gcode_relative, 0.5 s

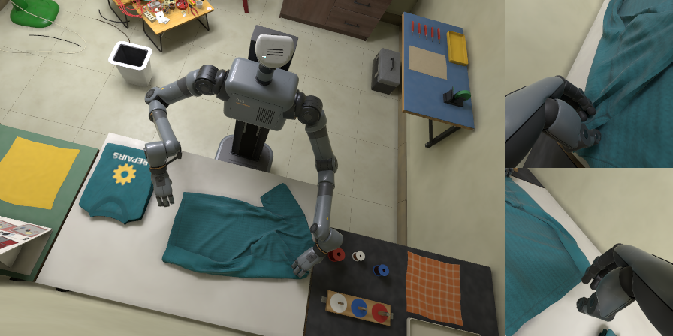R 545 -248 146, 17 8 -98, 88 43 18, 23, tips 16 27 124, 25 67 125, 6 67 125, -14 67 121. L 659 383 23, 26 7 -96, -75 64 -16, 23, tips 16 -27 124, 25 -67 125, 6 -67 125, -14 -66 121. Base. Camera 821 27 1324, -40 2 -92, -24 96 13

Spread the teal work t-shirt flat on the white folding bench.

T2 G91 G1 X4.4 Y-3.2 Z-1.0 A0.0 B0.0 C0.0 S5.1
T2 M100 (thumb) 0.1 -7.5 0.1
T2 M100 (index) -1.7 8.8 0.1
T2 M100 (middle) 0.0 8.1 0.1
T2 M100 (ring) -0.1 8.9 -0.6
